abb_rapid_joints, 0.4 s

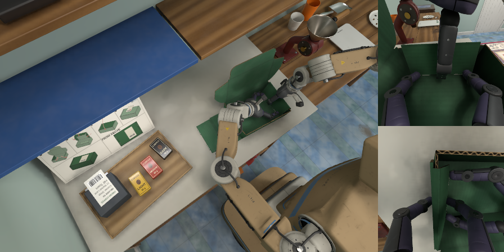R joints 116 16 -111 91 -66 14 85, 463 -130 876, 15 11 -98, 12 98 13, 23, tips 0 -22 145, 0 17 145. L joints 80 6 -79 59 -47 26 140, 466 -103 874, -9 -86 -50, -100 10 0, 88, tips 0 53 146, 0 -52 147. Torso joints 398. Base. Camera 249 485 1874, 31 -22 -93, -57 -82 0
T_ROB_R: MoveAbsJ [115.6,15.6,-110.6,91.4,-66.4,13.9,84.9], vmax, fine, tool0;
T_ROB_R: g_MoveTo 22.9;
T_ROB_R: Set_thumb [0.0,-22.4,144.6];
T_ROB_R: Set_index [0.0,17.1,144.9];
T_ROB_L: MoveAbsJ [79.8,6.3,-79.4,58.9,-46.8,26.2,140.0], vmax, fine, tool0;
T_ROB_L: g_MoveTo 87.9;
T_ROB_L: Set_thumb [0.0,52.9,146.0];
T_ROB_L: Set_index [0.0,-51.5,146.6];
Set_torso [398.0];
Set_base [0.0,0.0,0.0];

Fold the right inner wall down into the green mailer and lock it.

T_ROB_R: MoveAbsJ [115.7,16.4,-110.4,92.5,-66.0,13.6,84.3], vmax, fine, tool0;
T_ROB_R: g_MoveTo 4.8;
T_ROB_R: Set_thumb [0.0,5.2,132.5];
T_ROB_R: Set_index [0.0,-13.9,128.7];
T_ROB_L: MoveAbsJ [79.7,5.8,-79.5,58.6,-46.6,26.1,140.0], vmax, fine, tool0;
T_ROB_L: g_MoveTo 88.9;
T_ROB_L: Set_thumb [0.0,52.4,146.2];
T_ROB_L: Set_index [0.0,-53.5,146.6];
Set_base [0.0,-0.1,0.0];
